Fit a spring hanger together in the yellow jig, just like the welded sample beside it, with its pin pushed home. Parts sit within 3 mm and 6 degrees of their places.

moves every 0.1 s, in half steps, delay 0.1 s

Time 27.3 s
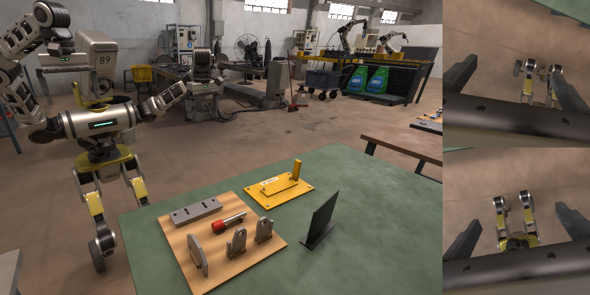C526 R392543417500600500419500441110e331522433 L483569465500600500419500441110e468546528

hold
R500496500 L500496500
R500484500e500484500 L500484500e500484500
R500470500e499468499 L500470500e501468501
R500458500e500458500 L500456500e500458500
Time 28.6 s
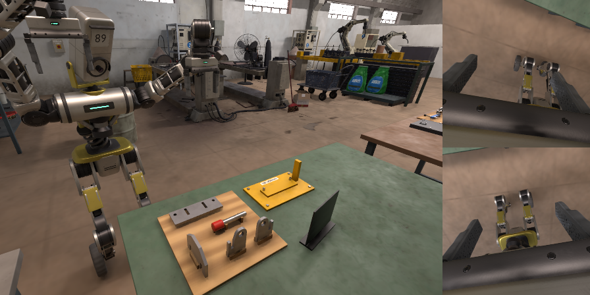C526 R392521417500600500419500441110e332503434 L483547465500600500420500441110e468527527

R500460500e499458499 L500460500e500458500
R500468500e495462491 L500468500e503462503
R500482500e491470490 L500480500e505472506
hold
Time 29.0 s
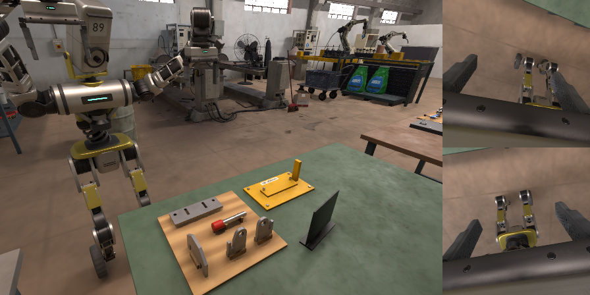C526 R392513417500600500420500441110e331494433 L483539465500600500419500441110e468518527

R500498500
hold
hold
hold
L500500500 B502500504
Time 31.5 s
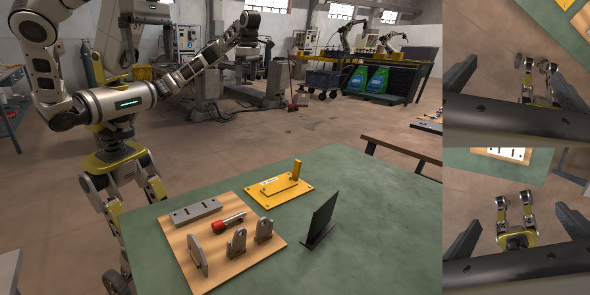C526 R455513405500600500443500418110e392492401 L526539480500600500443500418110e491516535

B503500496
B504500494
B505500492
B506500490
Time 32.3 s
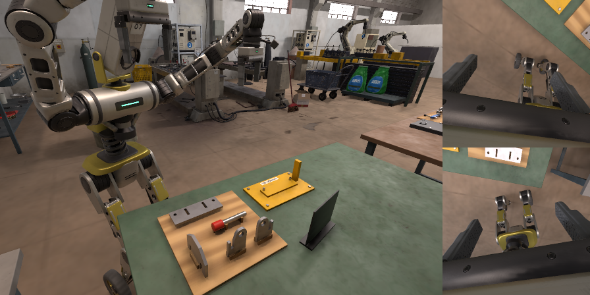C526 R455513401500600500440500420110e391492399 L528539473500600500440500420110e496516529

B509499485
B510500484
B510500484
B510500483
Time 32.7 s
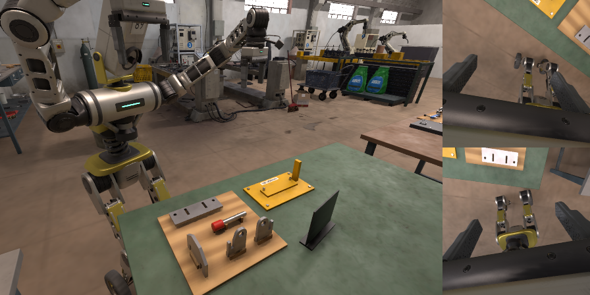C526 R454513396500600500436500423110e391492396 L531539465500600500436500423110e501516522

B510500483
B511500482
L500500500 B511500482
B511500482
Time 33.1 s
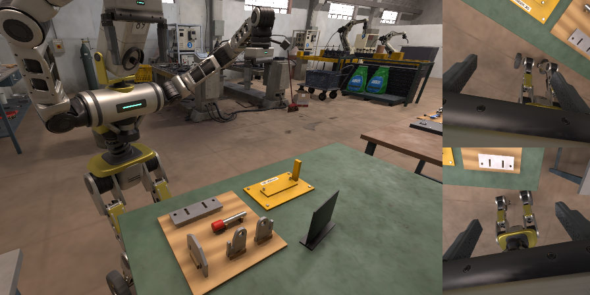C526 R453513390500600500433500426110e390492394 L533539455500600500433500426110e507516513

B511500482
B511500482
B511500483
B510500484
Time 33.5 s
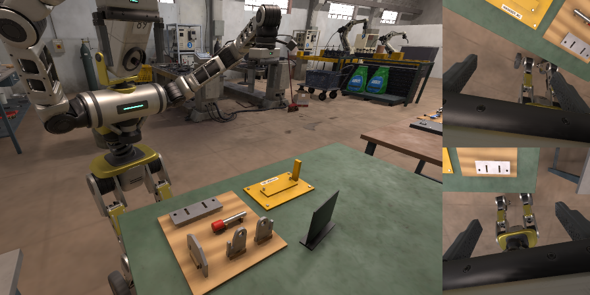C526 R452513383500600500428500430110e389492390 L536539443500600500428500430110e513516502

B510499484
B509499484
B509500485
B508500487
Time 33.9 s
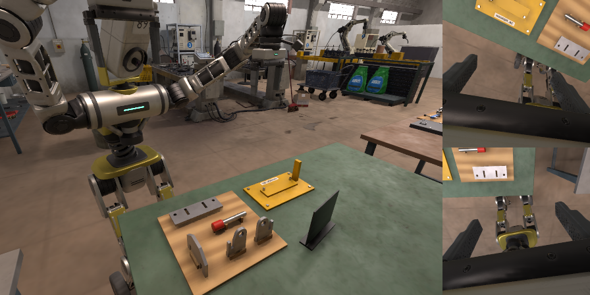C526 R451513378500600500425500434110e388492388 L537539433500600500425500434110e517516494

B508500488
B507500489
B506500490
B505500492
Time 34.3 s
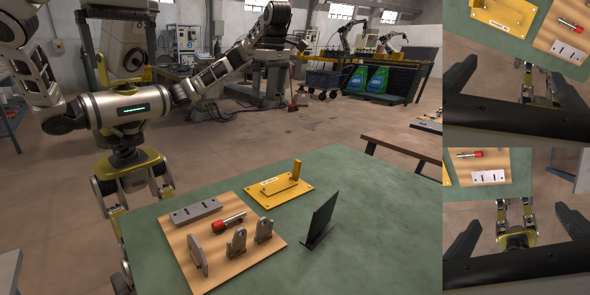C526 R450513374500600500423500436110e387492386 L538539426500600500423500437110e520516488

B504500493
B503500494
B502500496
B502500498
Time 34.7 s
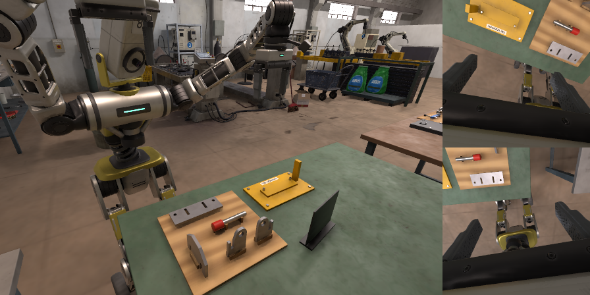C526 R449513372500600500422500438110e387492386 L538539423500600500422500438110e521516485

hold
hold
hold
hold
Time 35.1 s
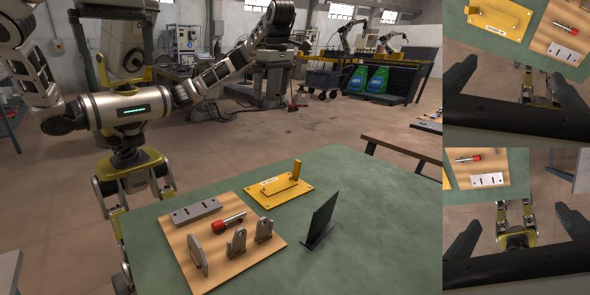C526 R449513371500600500421500438110e387492385 L538539422500600500421500438110e522516484

hold
hold
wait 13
L495506497500506500500
L488516495500512500497e500498506
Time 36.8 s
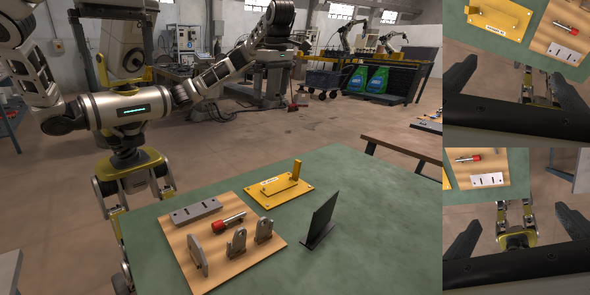C526 R449513371500600500421500438110e387492385 L538539422500600500421500438110e522516484

L478530490500520500500e497494511
L468540486500528500500e499498511
L464548484500534500500e505508506
L463550482500536500497e510514502
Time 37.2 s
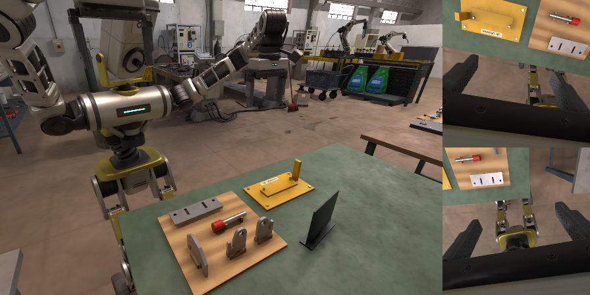C526 R449513371500600500421500438110e387492385 L533546420501600500412500453107e522516486

L463550482500538500500e510516499
L463550482499538501500e509516498
L461550484500536503500
L460550482500536500496
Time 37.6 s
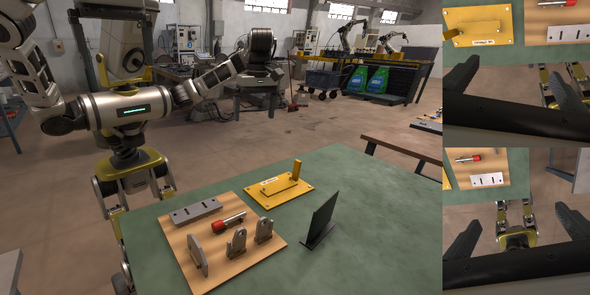C526 R449513371500600500421500438110e387492385 L525557416500600500402500479104e523519486

L460550482500536500500
L460548479500536500500
L461550481500536500500
L461552481500536500495
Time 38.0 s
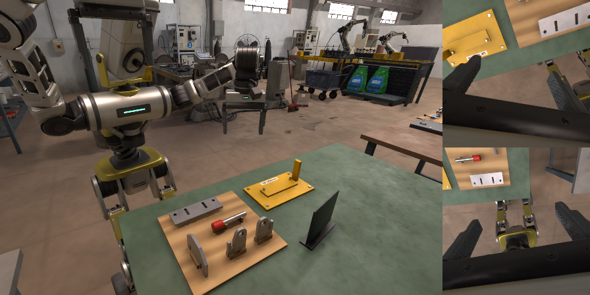C526 R449513371500600500421500438110e387493385 L516569412501600500400501509100e525523482

L463550482499536501500e504510480
L463550482499536501500e503508479
L461550484500538500500
L463550482500538500496
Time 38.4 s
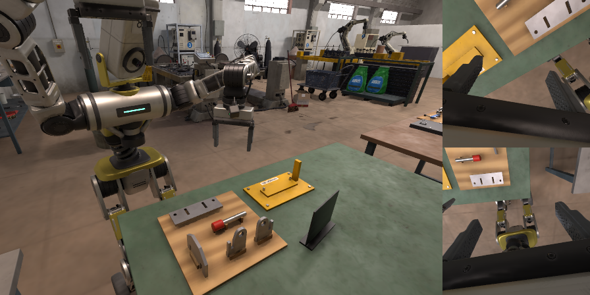C526 R449513371500600500421500438110e387492385 L508579408500600500405500532095e526525479

L466548483500536500500
L464550484500536500500
L464550484500536500500
L464550484500536500497
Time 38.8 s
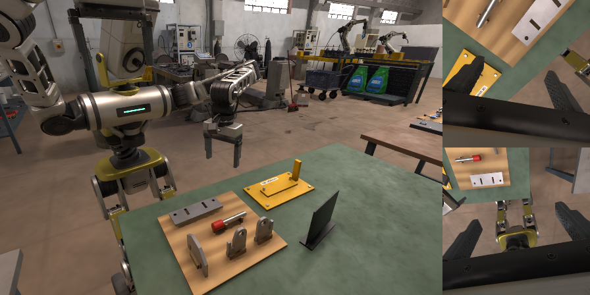C526 R449513371500600500421500438110e387492385 L501589405500600500418500557091e527529473

L463548482499536501500e495512467
L461550484499536501500
L463548485500536500500
L465544485500532500497
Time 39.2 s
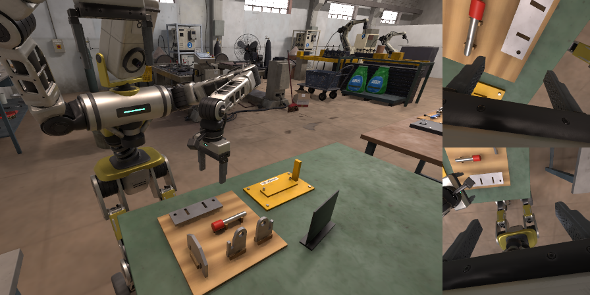C526 R449513371500600500421500438110e387492385 L493600401500600500436500577088e526532465

L472534487500524500500
L482522492500516500500
L493508495500508500500
L499502499
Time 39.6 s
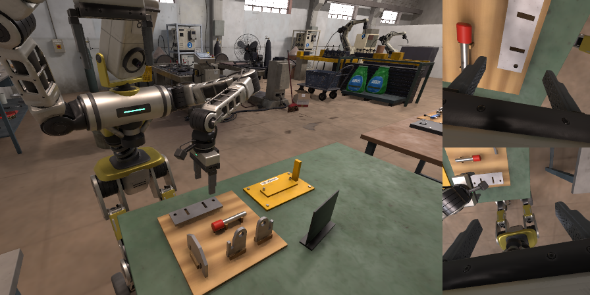C526 R449513371500600500421500438110e387492385 L488606399500600500449500586085e525536459

hold
hold
L497508497
L492518494500500500497
L484534488
